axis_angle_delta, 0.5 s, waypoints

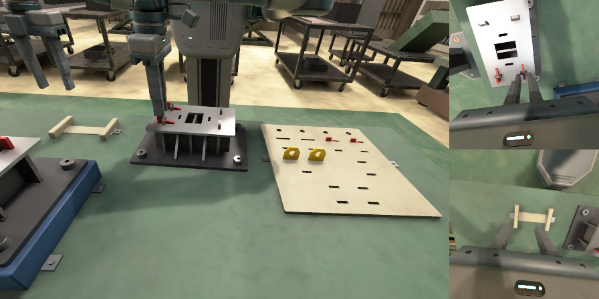R 508 -379 133, 0 0 -100, 4 100 0, 60. L 590 -89 118, 0 0 -100, 100 -4 0, 18. Camera 1072 50 358, -80 4 -60, 1 100 6

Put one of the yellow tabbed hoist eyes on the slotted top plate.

right position: 0.0 0.1 0.0; rotation: -1.00 -0.01 0.09 0.1
left position: 1.8 21.6 -0.2; rotation: 0.06 0.21 0.98 1.3; gripper: 2.8
